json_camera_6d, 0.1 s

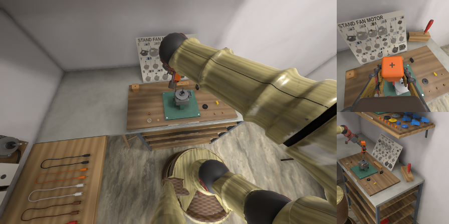R 47 -208 565, 11 -18 98, 98 16 -8, 41. Camera 677, 0 -48 -88
{"arm": {"position": [0.047, -0.208, 0.565], "rotation": [0.138, -0.971, -0.193, 0.984, 0.156, -0.082], "gripper": 0.041}}

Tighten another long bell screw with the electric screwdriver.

{"arm": {"position": [0.047, -0.203, 0.573], "rotation": [0.138, -0.973, -0.185, 0.984, 0.155, -0.084], "gripper": 0.030}}
